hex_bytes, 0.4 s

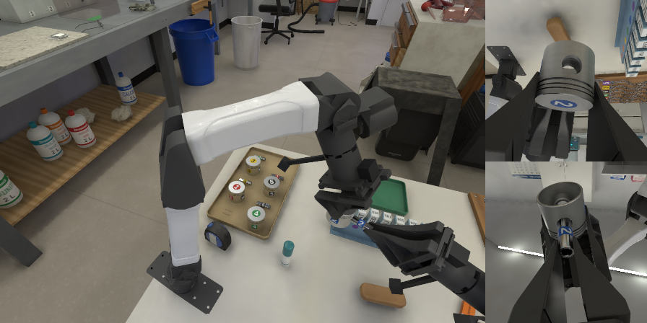R 255 441 271, -75 -22 62, -65 9 -75, 14. L 202 425 317, 43 85 -31, 68 -8 73, 51. Camera 651, 0 68 73, 100 0 0

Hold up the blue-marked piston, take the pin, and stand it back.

8177F98207EB7D17DCF308128017FC7F98197FD734
